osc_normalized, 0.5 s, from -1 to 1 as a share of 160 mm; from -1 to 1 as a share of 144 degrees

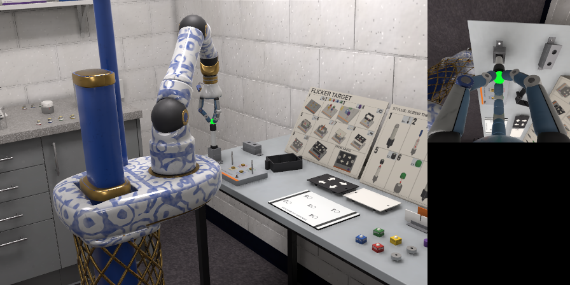R 433 386 183, 0 0 -100, 89 -46 0, 14, tips 0 -13 146, 13 7 146, -14 9 146. Base. Camera -596 -1386 712, 48 83 -29, 86 -52 -5

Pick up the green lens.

[0.002, -0.010, -0.034, 0.000, 0.000, 0.000, 1.00, 0.000, 0.000, 0.000, 0.000, 0.000, 0.000, 0.000, 0.000, 0.000, 0.000, 0.000, 0.000]
